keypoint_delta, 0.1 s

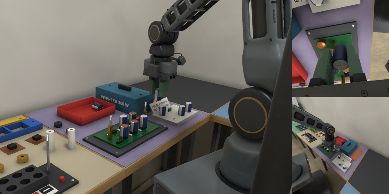R 59 252 822, 1 100 1, 80 0 -60, 24. Base. Camera 378, 2 32 95, 100 -7 0

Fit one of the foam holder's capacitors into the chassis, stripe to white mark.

R450494464518500485480500513
